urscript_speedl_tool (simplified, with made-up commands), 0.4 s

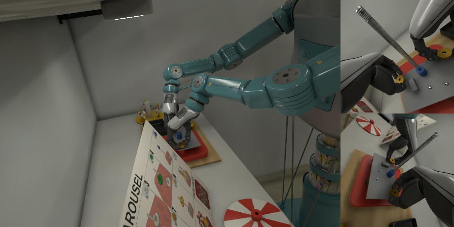R -45 459 813, 0 100 1, -34 1 -94, 22, tips 15 28 124, 24 64 125, 6 65 125. L -20 458 691, 0 100 0, 93 0 36, 22, tips 15 -28 124, 24 -65 125, 6 -64 125. Base. Camera 1338, -6 44 90, 99 13 0

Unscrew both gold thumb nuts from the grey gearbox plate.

right: speedl(in_tool([0.003, 0.000, 0.000, 0.01, 0.00, 1.72]), a=5)
right: rq_move(178)
right: set_thumb([0.000, -0.005, 0.000])
right: set_index([0.000, 0.009, 0.000])
right: set_middle([0.000, 0.007, 0.000])
left: speedl(in_tool([0.002, 0.001, 0.000, 0.00, 0.00, 1.72]), a=5)
left: rq_move(178)
left: set_thumb([0.000, 0.011, 0.001])
left: set_index([0.000, -0.007, 0.000])
left: set_middle([0.000, -0.008, 0.000])
set_base([0.000, 0.000, 0.000])
